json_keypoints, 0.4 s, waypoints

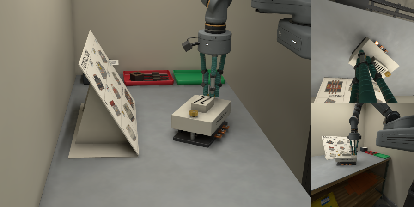R 422 138 952, 0 0 -100, -79 61 0, 23. Base. Camera 722 1446 1427, -9 -93 -36, -100 9 1
{"arm": {"points": [422.4, 137.7, 1072.4, 439.5, 124.6, 952.4, 405.2, 151.2, 952.5]}, "base": [0.0, 0.0, 0.000]}

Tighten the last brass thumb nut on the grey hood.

{"arm": {"points": [422.3, 136.8, 1072.5, 448.9, 125.4, 952.4, 395.3, 148.5, 952.5]}, "base": [0.0, 0.4, 0.000]}
